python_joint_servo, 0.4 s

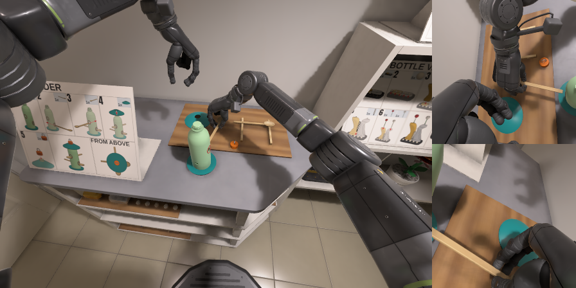R joints 81 10 -62 54 82 -67 -34, 637 12 56, 0 1 -100, 36 93 1, 6, tips 15 37 124, 23 58 126, 7 58 125, -10 42 57, -22 41 52. L joints 122 16 -107 49 123 -84 -31, 610 124 259, -16 30 -94, -44 83 34, 28, tips 15 -25 125, 23 -68 125, 7 -69 126, -10 -40 66, -21 -39 60. Torso joints 205. Base. Camera 144 3 506, 66 2 -75, 3 -100 0
right.servo_j([1.409, 0.177, -1.086, 0.946, 1.435, -1.168, -0.592])
right.gripper.move(0.006)
right.move_thumb(0.015, 0.037, 0.124)
right.move_index(0.023, 0.058, 0.126)
right.move_middle(0.007, 0.058, 0.125)
right.move_ring(-0.010, 0.042, 0.057)
right.move_little(-0.022, 0.041, 0.052)
left.servo_j([2.137, 0.286, -1.871, 0.861, 2.149, -1.459, -0.538])
left.gripper.move(0.028)
left.move_thumb(0.015, -0.025, 0.125)
left.move_index(0.023, -0.068, 0.125)
left.move_middle(0.007, -0.069, 0.126)
left.move_ring(-0.010, -0.040, 0.066)
left.move_little(-0.021, -0.039, 0.060)
torso.move(0.205)
base.move(0.000, 0.000, 0.000)

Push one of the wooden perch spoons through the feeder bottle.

right.servo_j([1.414, 0.181, -1.102, 0.972, 1.412, -1.177, -0.553])
right.gripper.move(0.000)
right.move_thumb(0.015, 0.044, 0.122)
right.move_index(0.023, 0.053, 0.124)
right.move_middle(0.006, 0.055, 0.124)
right.move_ring(-0.011, 0.042, 0.057)
right.move_little(-0.021, 0.041, 0.052)
left.move_ring(-0.010, -0.041, 0.065)
